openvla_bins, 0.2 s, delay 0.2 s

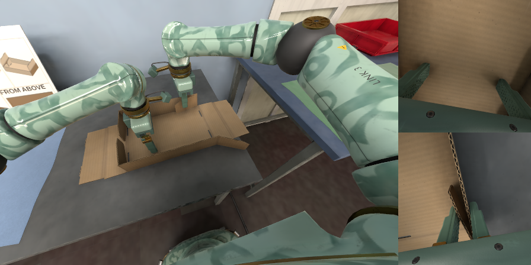R -60 -119 525, -1 59 81, -34 -76 55, 18. L -167 10 464, 0 58 81, 32 77 -55, 110. Base. Head -17 54. Camera 398, 0 -58 -81

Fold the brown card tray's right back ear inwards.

141 121 121 128 128 128 162 128 128 128 128 128 128 255 128 128 128 128 128
